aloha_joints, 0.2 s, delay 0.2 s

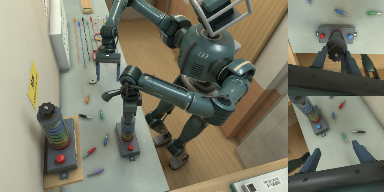R joints 128 47 -125 106 -58 43 -15, 507 -130 193, 31 51 -80, 85 -52 -1, 80. L joints 106 22 -92 73 103 -98 -158, 533 108 202, 0 0 -100, -49 -87 0, 43. Torso joints 365. Base. Camera 788 509 856, -42 -52 -74, -84 54 9
[1.855, 0.389, -1.606, 1.277, 1.799, -1.716, -2.753, 0.39, 2.236, 0.826, -2.182, 1.842, -1.006, 0.755, -0.262, 0.73, 0.365, 0.000, 0.000, 0.000]

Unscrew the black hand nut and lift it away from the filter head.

[1.855, 0.390, -1.606, 1.277, 1.799, -1.716, -2.747, 0.00, 2.236, 0.825, -2.182, 1.842, -1.006, 0.755, -0.262, 0.73, 0.365, 0.000, 0.000, 0.000]
